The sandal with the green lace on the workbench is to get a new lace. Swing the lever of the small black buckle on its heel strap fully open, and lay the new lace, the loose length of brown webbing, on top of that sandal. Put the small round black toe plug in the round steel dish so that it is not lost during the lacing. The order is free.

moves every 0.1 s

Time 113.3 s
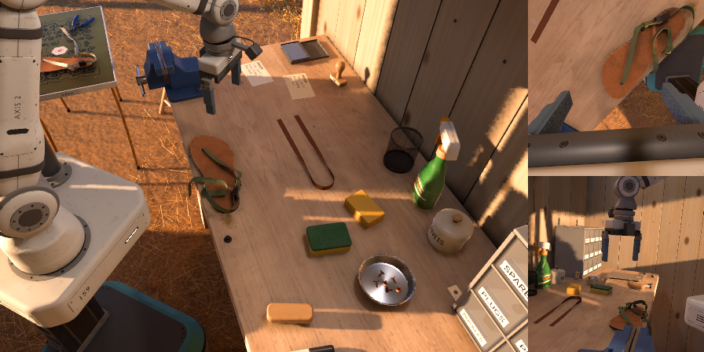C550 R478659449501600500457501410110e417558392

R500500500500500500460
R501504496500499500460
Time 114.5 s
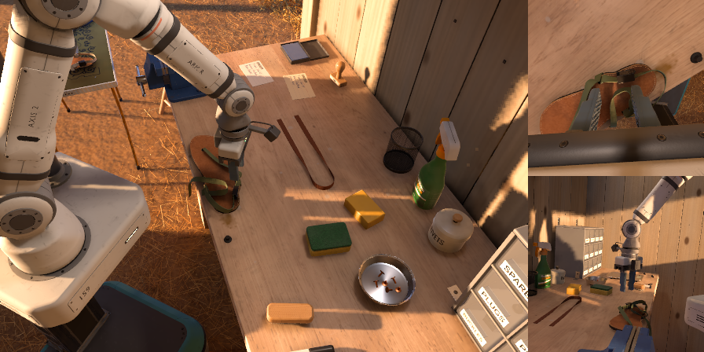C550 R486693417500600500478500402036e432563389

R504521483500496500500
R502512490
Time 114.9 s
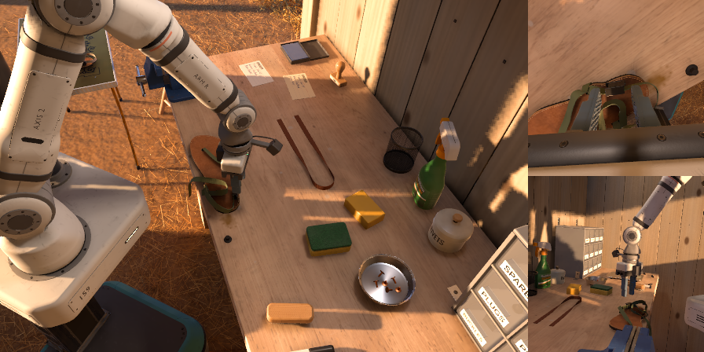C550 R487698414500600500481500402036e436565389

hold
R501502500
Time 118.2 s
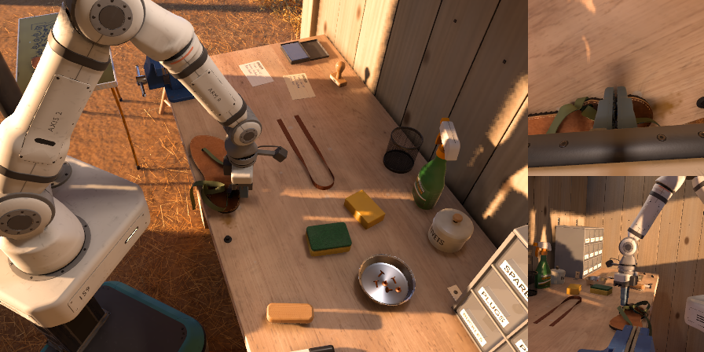C550 R490708415500600500500500400003e445571393

hold
hold
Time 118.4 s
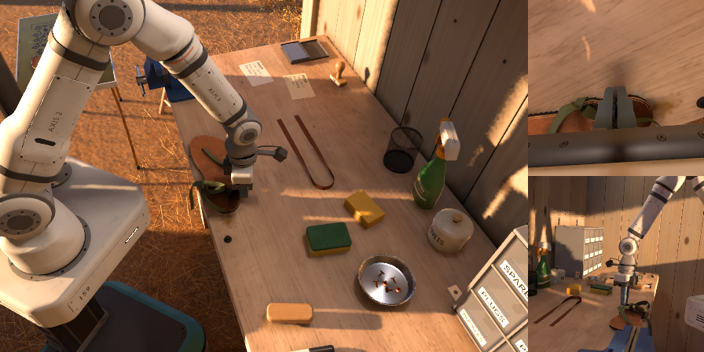C550 R490708415500600500500500400003e444571393

hold
hold
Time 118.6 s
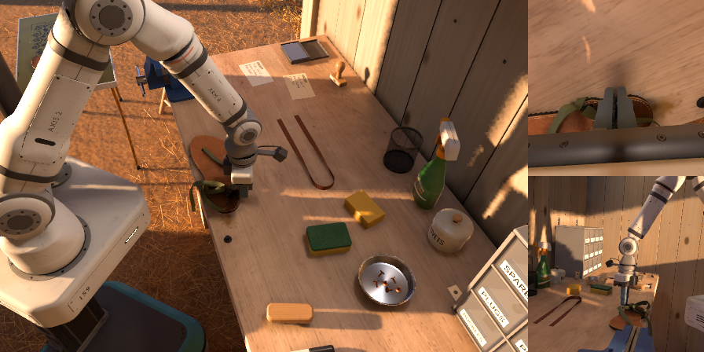C550 R490708415500600500500500400003e444571393

hold
hold
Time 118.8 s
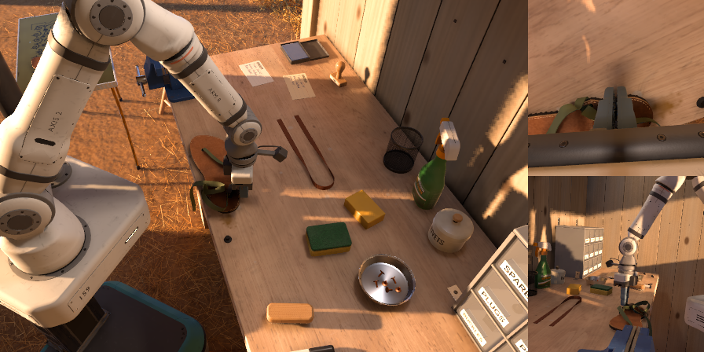C550 R490708415500600500500500400003e444571393

hold
hold
R500500500500500500511
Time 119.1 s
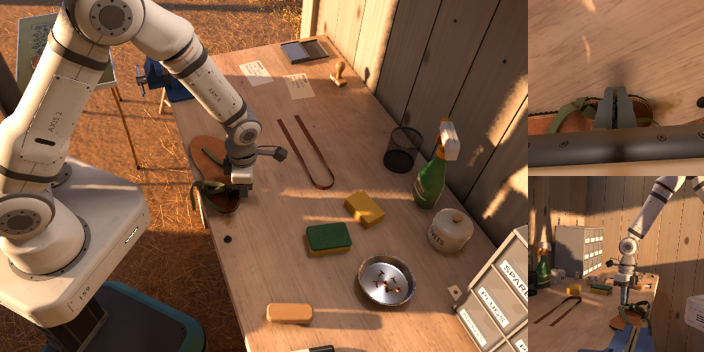C550 R490708415500600500500500400003e444571393

hold
hold
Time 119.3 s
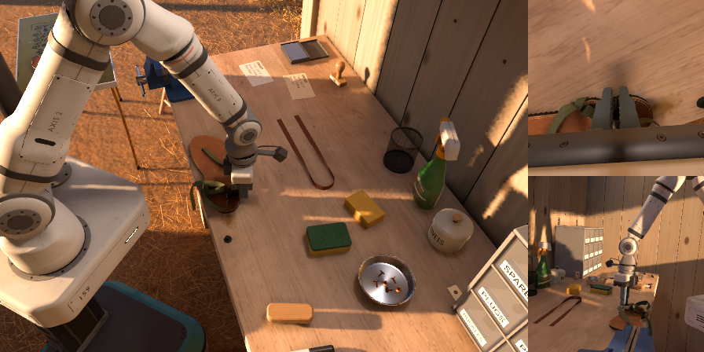C550 R490708415500600500500500400011e445571393

hold
hold
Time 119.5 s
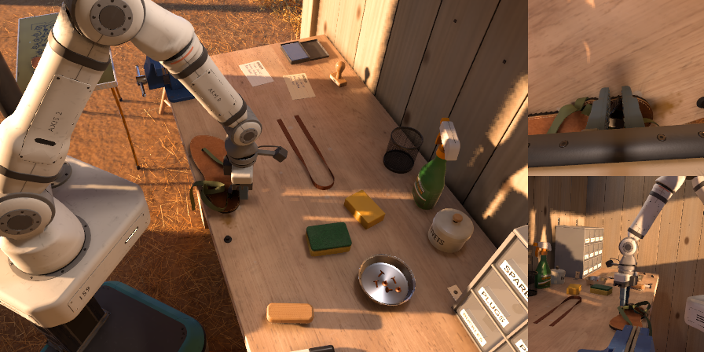C550 R490708415500600500500500400014e445571393

hold
R500488500500501500500
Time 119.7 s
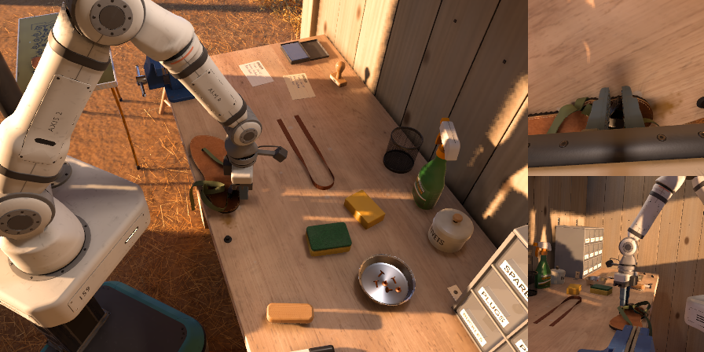C550 R490708415500600500499500400014e445571393

R500476500500502500500
R503468502500505500500
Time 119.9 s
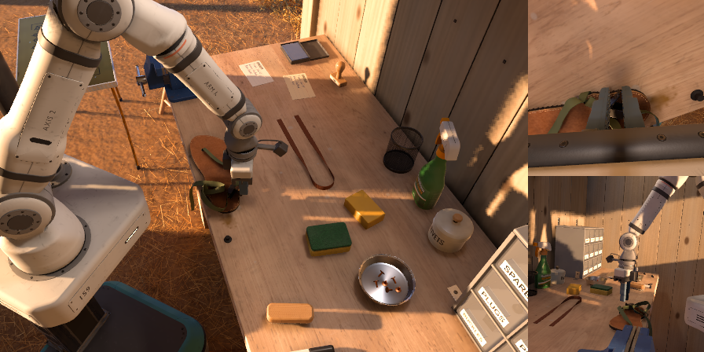C550 R490702415500600500497500400014e441569391

R507468504500509500540
R518475510500516500540
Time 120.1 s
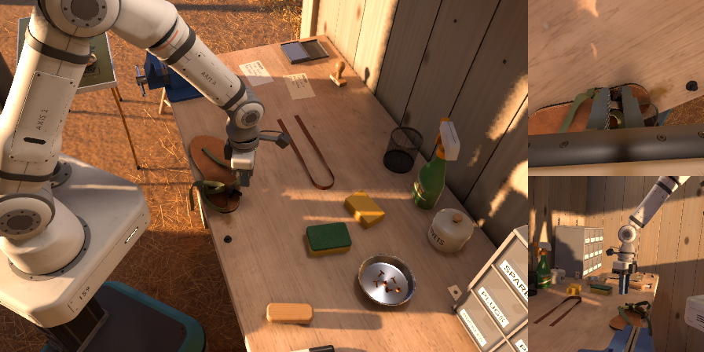C550 R492695416500600500489500401014e438566389

R528484516500522500540
R537494521500528500540
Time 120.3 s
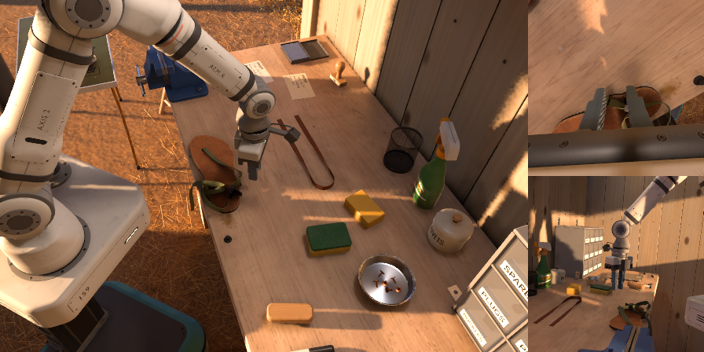C550 R498692420500600500472500404029e439567390

R542501524500532500540
R543504525500533500540
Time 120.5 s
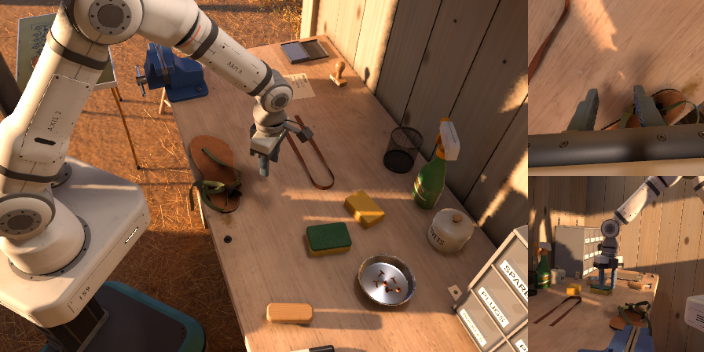C550 R507693425500600500450500414047e444571393

R543506525500533500540
R543507524500533499533
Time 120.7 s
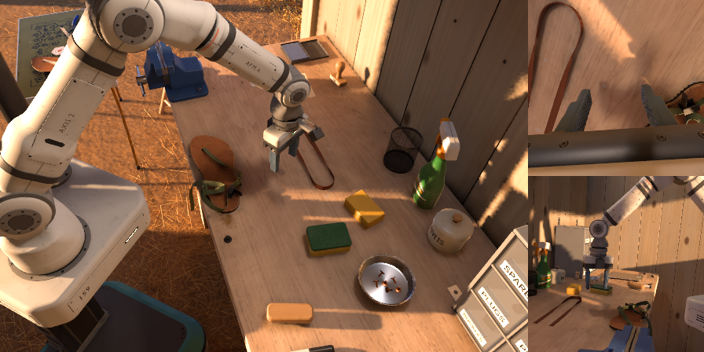C550 R516694430499600500430500428065e450577396

R543509524500533499500
R539511522500530500500
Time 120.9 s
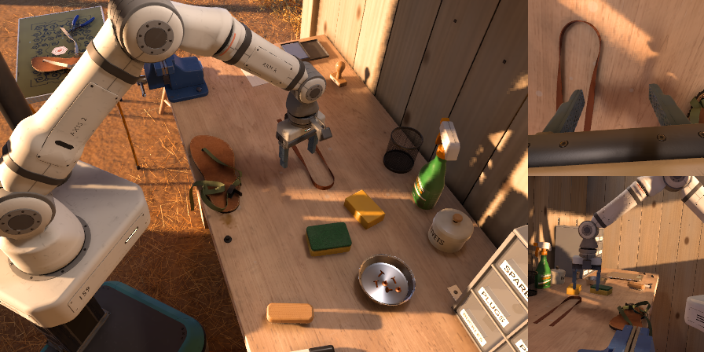C550 R525696435500600500416500447083e456583399

R533513519500526500500
R524512514500520499500
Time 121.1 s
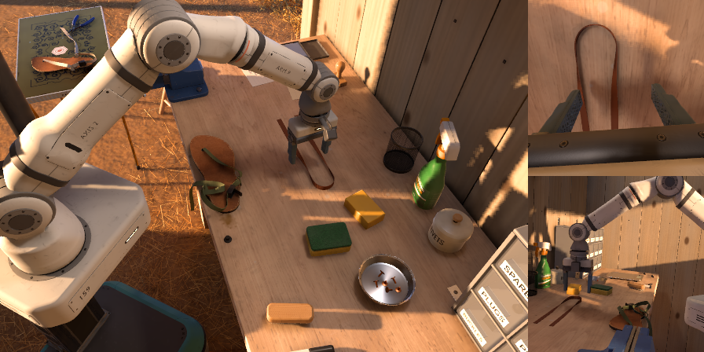C550 R532699439499600500407499462084e461590402

R516508509500514499500
R508504504500507499500
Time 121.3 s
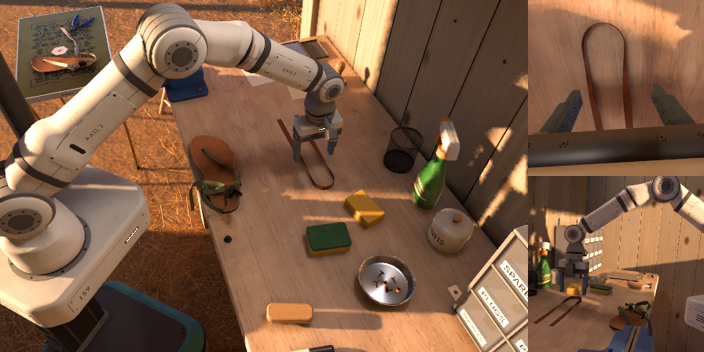C550 R535701440500600500404500471084e463594404

R503501501
hold
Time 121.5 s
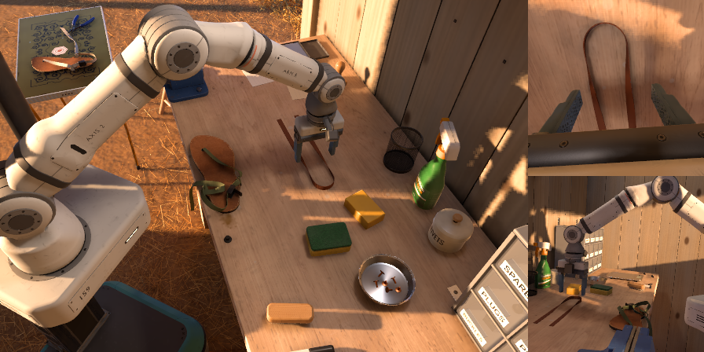C550 R535701441500600500404500471084e464595404

hold
R502509501
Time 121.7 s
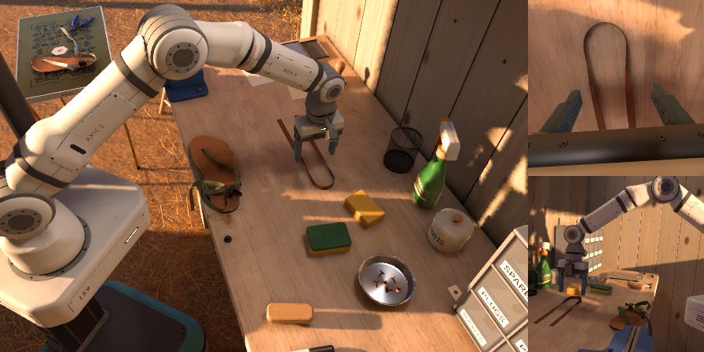C550 R535701441500600500404500471084e464595404

R504517501
R505522501
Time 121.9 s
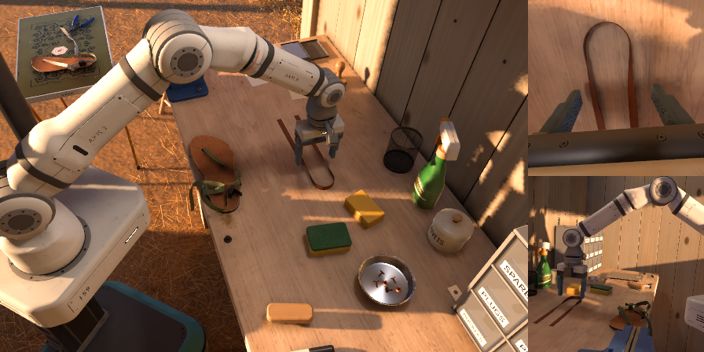C550 R536705441500600500404500471084e465597405

R504521501
R502518500
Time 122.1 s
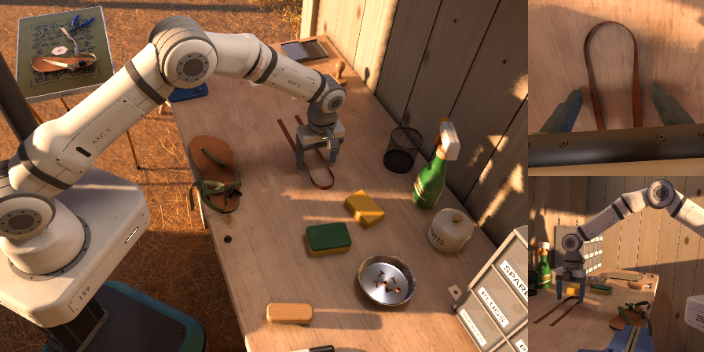C550 R537710441500600500404500471084e467600405

R500514500
R500508500
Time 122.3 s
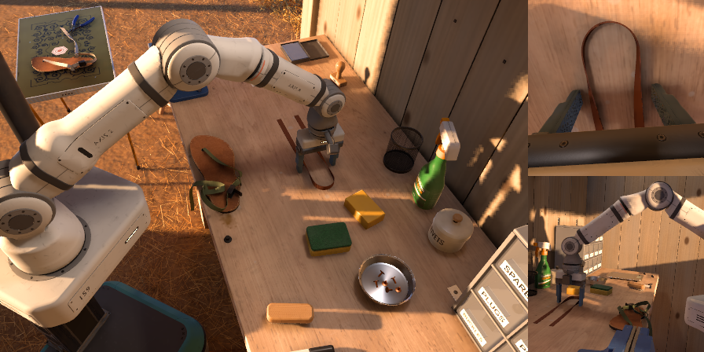C550 R537712441500600500404500471084e468602406

hold
R500500500
R500500500500501500460
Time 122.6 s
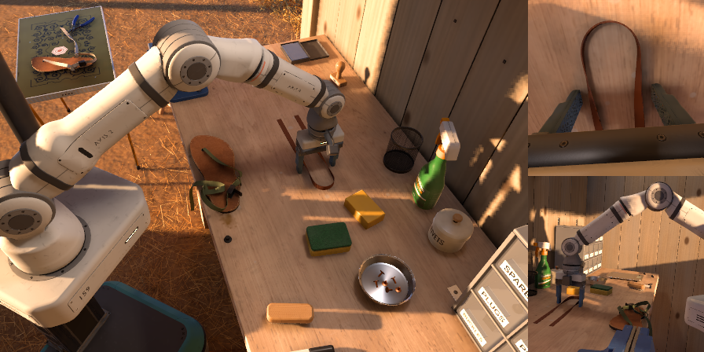C550 R537713441500600500404500471084e468603406

R500500500500501500460
R500500500500500500460
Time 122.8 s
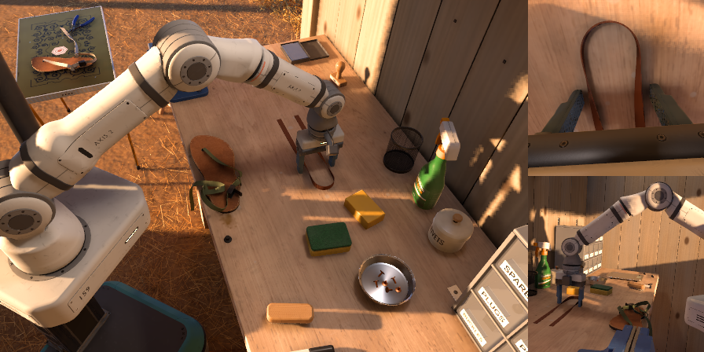C550 R537713441500600500404500472075e468603406

R499500500500500500460
R499500500500500500460
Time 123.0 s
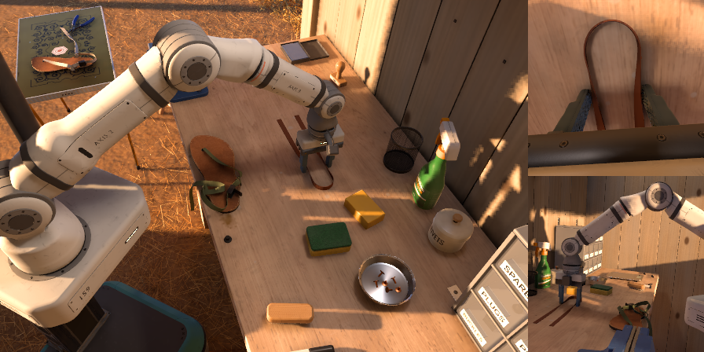C550 R537713441500600500404500472057e468603406

R499500500500500500490
R500500500500500500490
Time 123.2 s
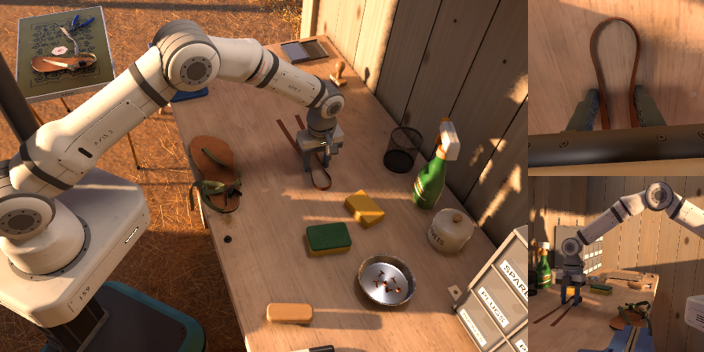C550 R537713441500600500404500472042e468602406

R500500500500500500490
R500500500500500500490
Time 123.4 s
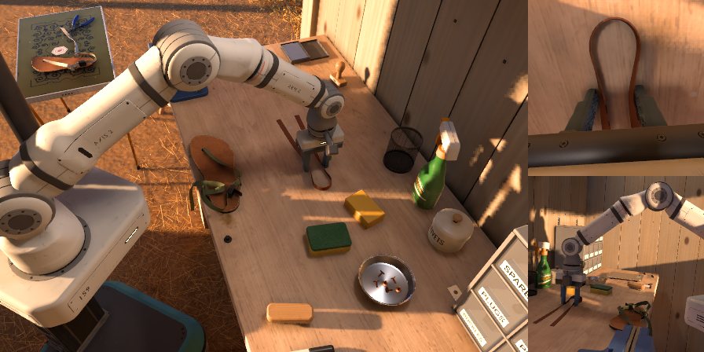C550 R537713441500600500404500472041e468602406

R499500500500500500490
R500500500500500501490
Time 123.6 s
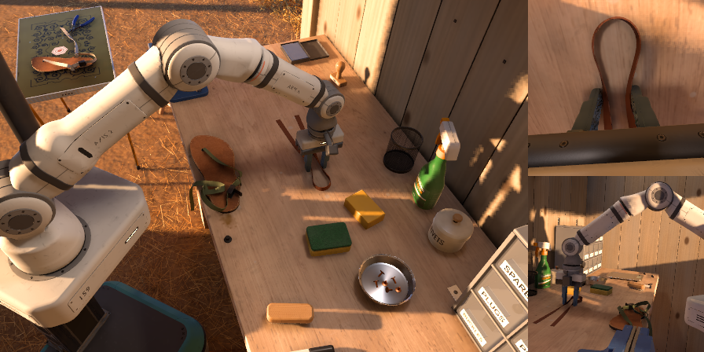C550 R537713441501600500404500472037e468602406

R500500500500500501490
R500500500500500500490
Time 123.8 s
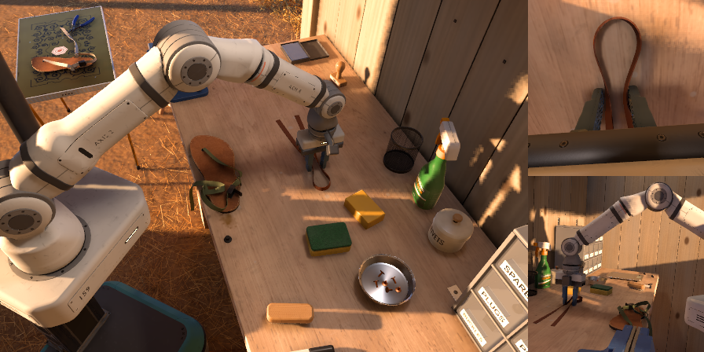C550 R537713441500600500404500472025e468603406

R499500500500500500490
R501500500500500500474
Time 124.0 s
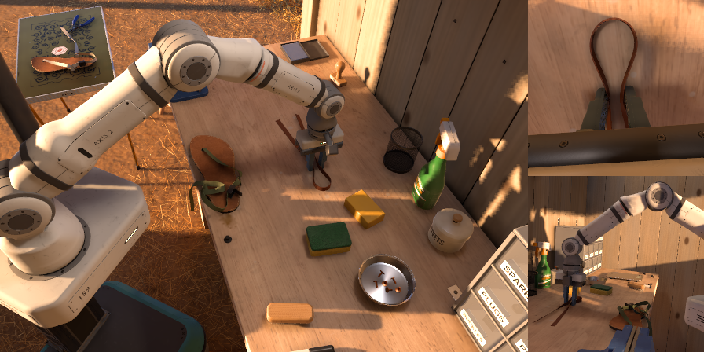C550 R537713441500600500404500472017e468603406

hold
hold
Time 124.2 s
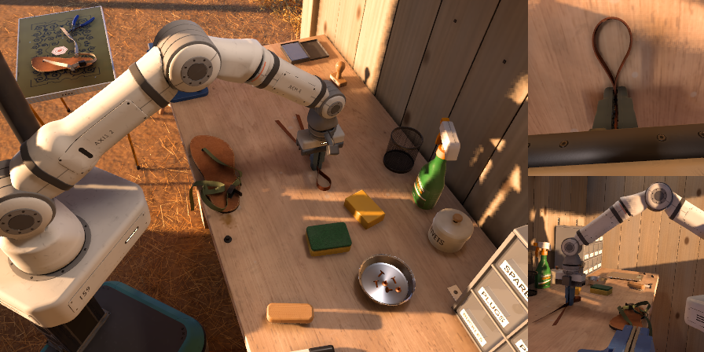C550 R537713441500600500404500472003e468603406

hold
hold
hold
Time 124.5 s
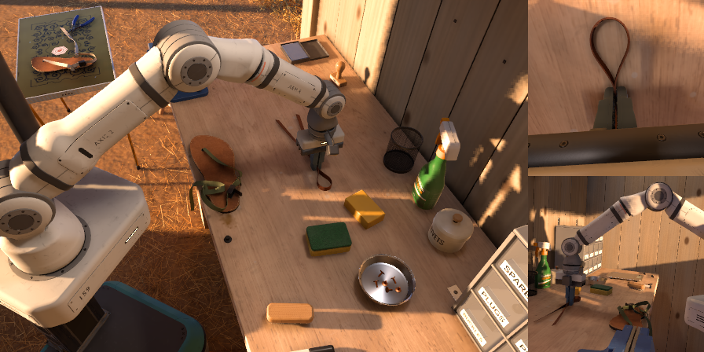C550 R537713441500600500404500472002e468603406

R499490502
R499479504
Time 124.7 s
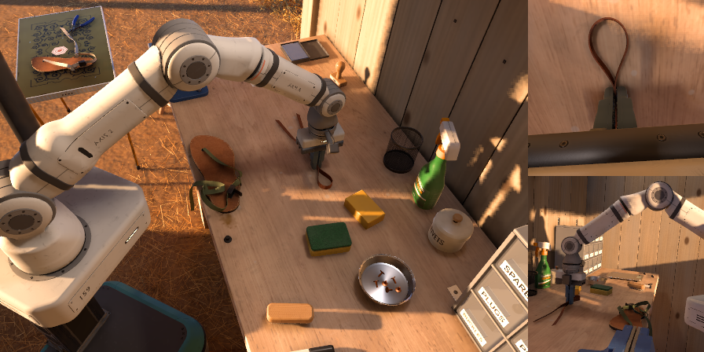C550 R537710442500600500404500472002e468602406

R498467506
R496460507
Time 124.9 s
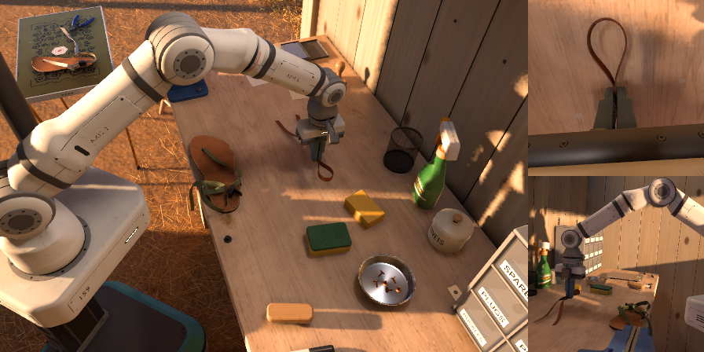C550 R536703443500600500404500472002e466599405

R494453510
R491449512
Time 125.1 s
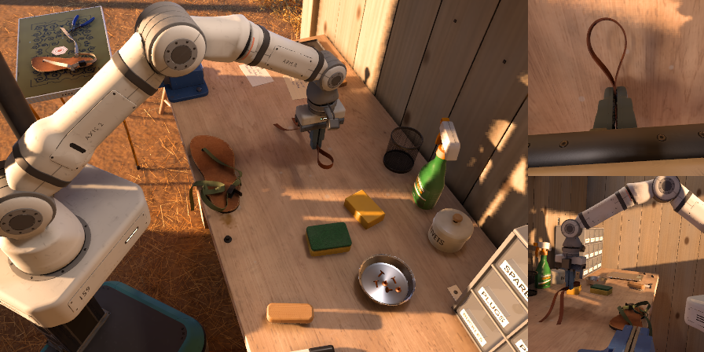C550 R535693445500600500404500472002e462594405

R488449514
R485450514500499500500
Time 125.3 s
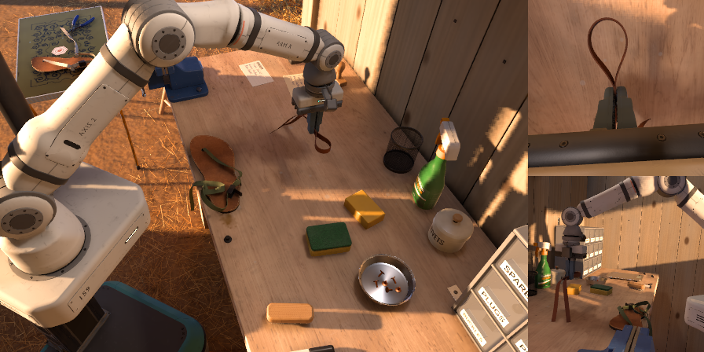C550 R532682448500600500404500472002e458589405

R480453515
R474457515
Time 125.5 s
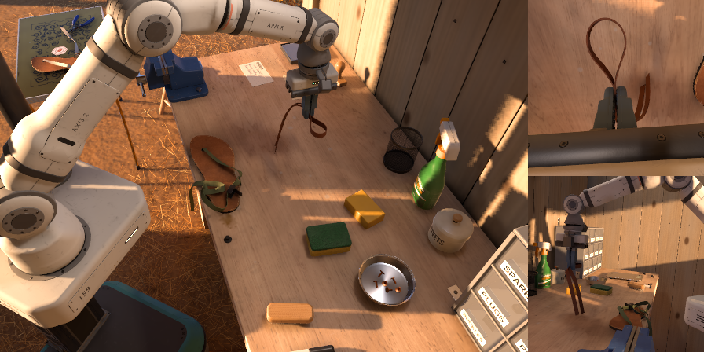C550 R528672451500600500404501471002e454584405

R464467513
R456477511500499500500
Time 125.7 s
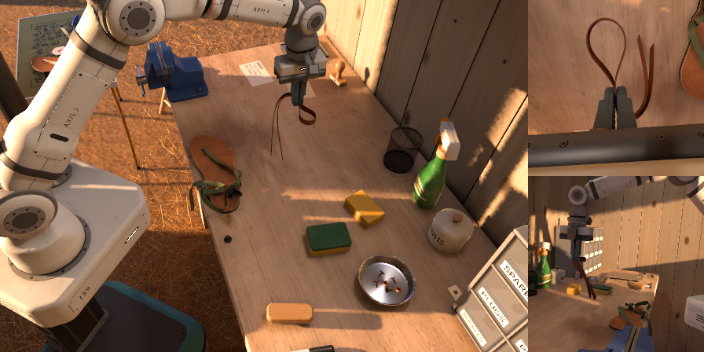C550 R520666454501600500404501471002e448579404

R450488509
R448497507500499501500
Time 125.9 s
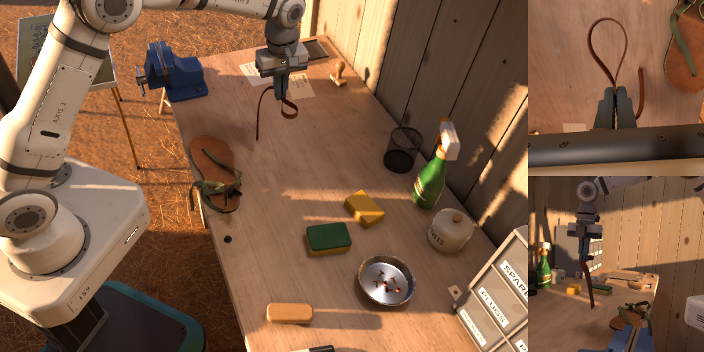C550 R509664456501600500405501470002e441573403

R447503505500499501500
R448505504
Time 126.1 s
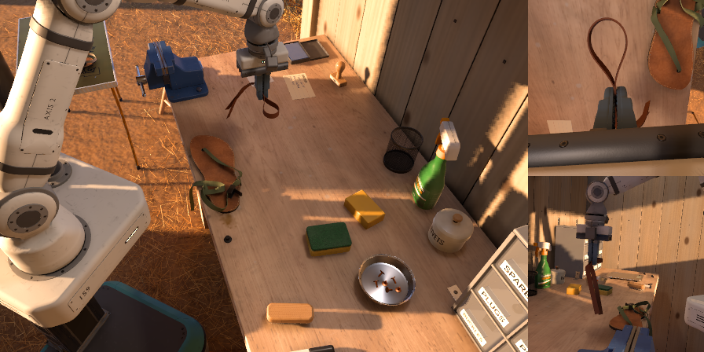C550 R498665456500600500405500469002e434569402

R452505503500499500500
R458505503
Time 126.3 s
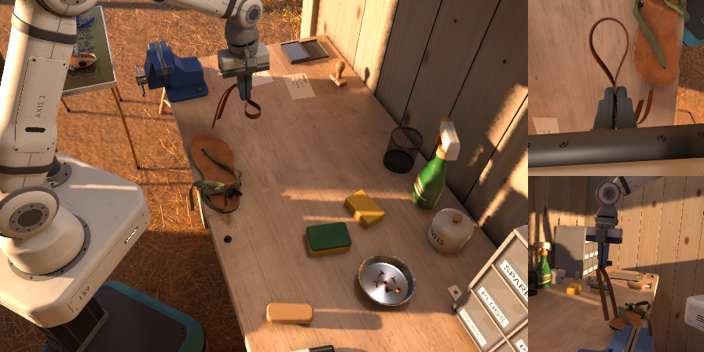C550 R488666457501600500405501468002e428565401

R468503502500499501500
R478502502
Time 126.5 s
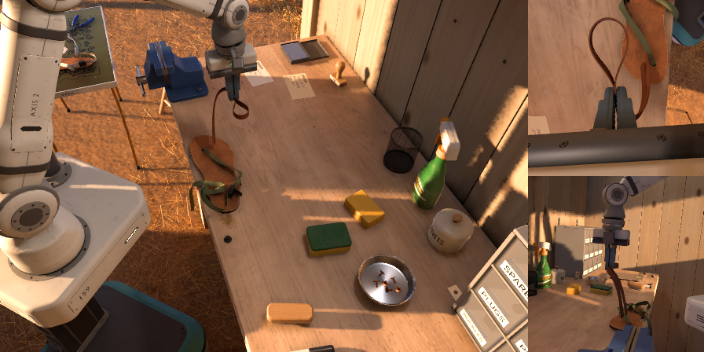C550 R482667458500600500405500468002e424563400

R489501501
hold
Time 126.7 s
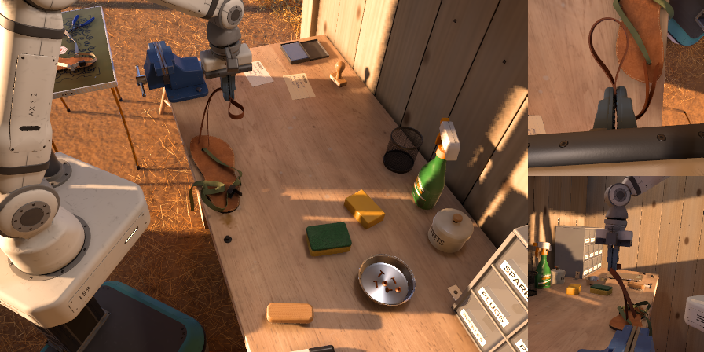C550 R480667458500600500405500468002e423563400

R500500500
hold
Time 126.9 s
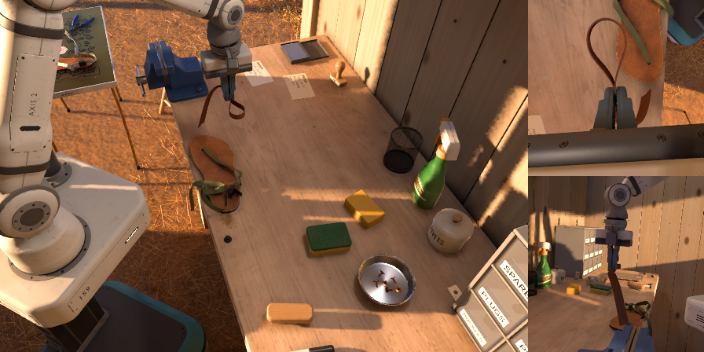C550 R480667458500600500405500468002e423563400

hold
hold
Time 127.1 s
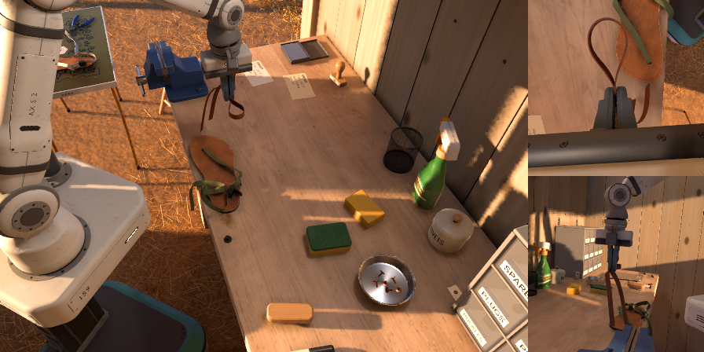C550 R480667458500600500405500468002e423563400

hold
hold
